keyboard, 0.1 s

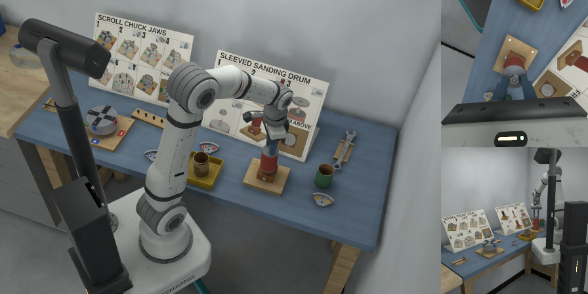R 182 1174 1041, 0 100 0, -19 0 98, 27. Base. Camera 2203, 1 75 66, 100 -1 0

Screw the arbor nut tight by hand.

> x27
